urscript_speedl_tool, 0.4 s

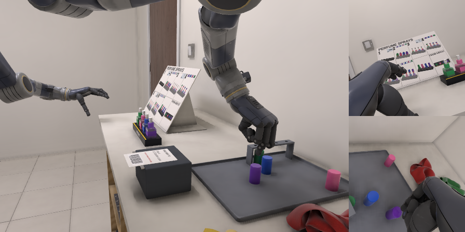R 207 221 552, 0 100 0, 75 0 -66, 0, tips 21 44 80, 17 48 125, 6 44 74, -10 40 66, -22 39 60. L -363 220 1110, 73 66 -15, -67 66 -33, 96, tips 15 12 123, 21 -106 124, 4 -106 125, -13 -107 122, -28 -104 102. Base. Camera 1149, 0 24 97, 100 -1 0

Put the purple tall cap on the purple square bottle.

speedl(in_tool([0.000, -0.004, 0.000, 0.00, 0.00, 0.00]), a=5) # right
rq_move(255) # right
set_thumb([0.000, 0.000, 0.000]) # right
set_index([0.000, 0.000, 0.000]) # right
set_middle([0.000, 0.000, 0.000]) # right
set_ring([0.000, 0.000, 0.000]) # right
set_little([0.000, 0.000, 0.000]) # right
speedl(in_tool([0.000, 0.000, 0.000, 0.00, 0.00, 0.00]), a=5) # left
rq_move(0) # left
set_thumb([0.000, 0.000, 0.000]) # left
set_index([0.000, 0.000, 0.000]) # left
set_middle([0.000, 0.000, 0.000]) # left
set_ring([0.000, 0.000, 0.000]) # left
set_little([0.000, 0.000, 0.000]) # left
set_base([0.000, 0.000, 0.000])
